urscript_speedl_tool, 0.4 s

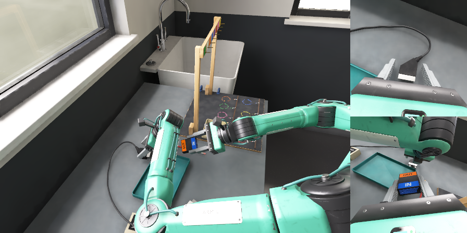R 40 657 616, -88 46 10, -8 -37 93, 50. L -164 728 663, -62 78 5, 10 1 100, 68. Camera 1549, -2 64 77, 100 4 0

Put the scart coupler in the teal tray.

speedl(in_tool([0.015, -0.081, 0.186, 0.20, -0.05, 0.54]), a=5) # right
rq_move(163) # right
speedl(in_tool([0.132, -0.080, -0.034, -0.30, 0.09, 0.35]), a=5) # left
rq_move(98) # left
